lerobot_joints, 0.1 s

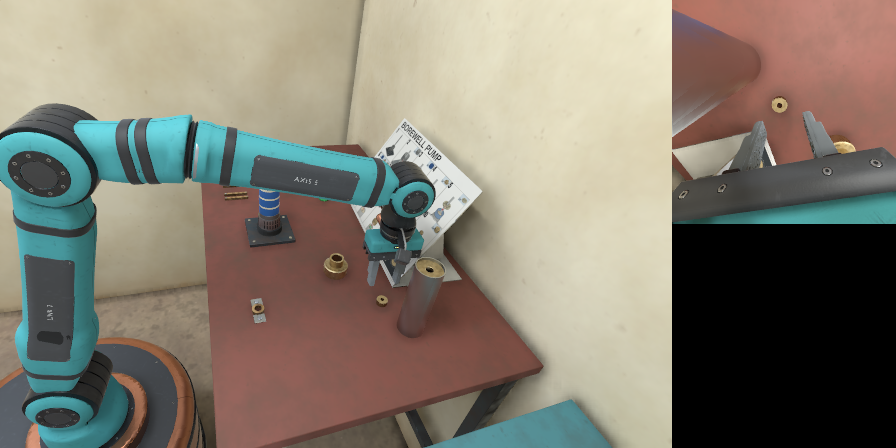R joints -8 9 91 -1 79 -93, 746 97 74, -1 -1 -100, -98 -19 1, 48. Camera 559 -475 624, 9 81 -58, 99 -4 11
{"j1.pos": -8.3, "j2.pos": 9.5, "j3.pos": 91.3, "j4.pos": -0.6, "j5.pos": 79.5, "j6.pos": -92.6, "grip.pos": 43}

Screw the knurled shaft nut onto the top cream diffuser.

{"j1.pos": -7.5, "j2.pos": 10.0, "j3.pos": 92.2, "j4.pos": 0.1, "j5.pos": 77.6, "j6.pos": -97.2, "grip.pos": 43}
